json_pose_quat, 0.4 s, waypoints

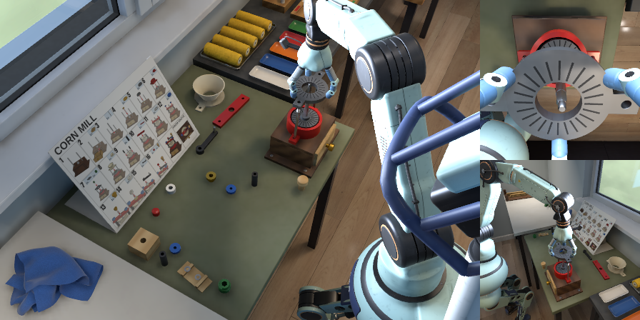R 194 -461 247, 0 0 -100, -80 -60 0, 92, tips 0 -54 146, 45 27 147, -49 27 147. Base. Camera 277 570 1190, 7 -62 -78, -99 -11 0
{"arm": {"position": [0.194, -0.461, 0.247], "rotation": [0.001, 0.895, -0.446, 0.001], "gripper": 0.092, "thumb": [0.000, -0.054, 0.146], "index": [0.045, 0.027, 0.147], "middle": [-0.049, 0.027, 0.147]}, "base": [0.000, 0.000, 0.000]}

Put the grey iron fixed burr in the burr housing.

{"arm": {"position": [0.193, -0.460, 0.243], "rotation": [-0.001, 0.898, -0.441, 0.004], "gripper": 0.077, "thumb": [0.000, -0.023, 0.140], "index": [0.010, 0.003, 0.136], "middle": [-0.009, 0.000, 0.134]}}
